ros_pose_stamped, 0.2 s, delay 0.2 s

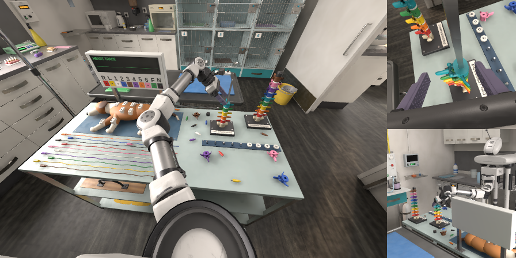R 871 -101 211, -8 -71 -70, -99 10 1, 78. Base. Camera 250 8 607, 69 7 -72, 10 -100 0
pose: {position: {x: 0.8714, y: -0.1010, z: 0.2105}, orientation: {x: 0.619, y: -0.684, z: 0.255, w: 0.289}}
gripper: {position: 0.0776}
base: {forward: 0.0000, left: 0.0000, turn_left: 0.000}

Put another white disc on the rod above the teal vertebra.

pose: {position: {x: 0.8295, y: -0.0859, z: 0.2334}, orientation: {x: 0.717, y: -0.585, z: 0.290, w: 0.242}}
gripper: {position: 0.0376}
base: {forward: 0.0002, left: -0.0002, turn_left: 0.000}
